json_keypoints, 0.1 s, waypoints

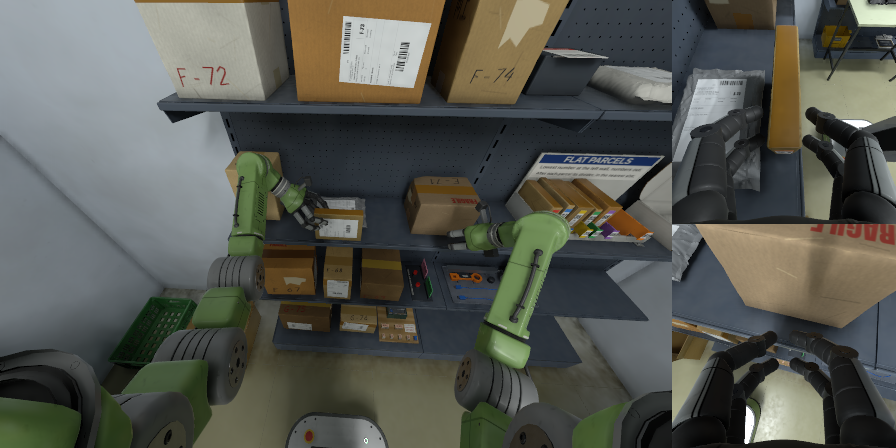R 591 -340 1114, 60 17 -78, 27 -96 0, 12, tips 18 -14 146, 18 14 146, -18 14 147, -18 -14 147. L 650 83 1126, -1 -71 -71, -100 1 0, 46, tips 18 31 147, 18 -31 146, -18 -31 146, -18 31 146. Base. Head 3 45. Camera 116 4 1636, 70 4 -71, 6 -100 0
{"right": {"points": [519.3, -360.3, 1208.2, 587.1, -324.7, 1114.5, 595.9, -355.5, 1114.5], "thumb": [18.2, -14.5, 146.5], "index": [18.4, 13.6, 146.2], "middle": [-18.4, 14.0, 146.8], "ring": [-18.4, -14.4, 146.8]}, "left": {"points": [650.9, 167.7, 1211.3, 616.8, 83.6, 1126.1, 682.9, 82.7, 1126.2], "thumb": [18.4, 31.2, 146.8], "index": [18.4, -31.0, 146.3], "middle": [-18.4, -30.9, 146.5], "ring": [-18.4, 31.0, 146.3]}, "base": [0.0, 0.0, 0.000], "head": [0.057, 0.784]}

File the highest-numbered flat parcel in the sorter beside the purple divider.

{"right": {"points": [519.4, -360.2, 1208.5, 587.1, -325.1, 1114.6, 595.4, -355.0, 1114.6], "index": [18.4, 13.3, 146.0], "middle": [-18.4, 14.4, 146.9], "ring": [-18.4, -13.8, 146.8]}, "left": {"points": [650.8, 169.1, 1211.2, 622.2, 84.0, 1126.9, 678.2, 83.5, 1127.0], "thumb": [18.4, 26.2, 146.8], "index": [18.4, -25.8, 146.3], "middle": [-18.4, -25.9, 146.5], "ring": [-18.4, 27.0, 146.3]}, "base": [0.1, 0.8, 0.000], "head": [0.046, 0.779]}
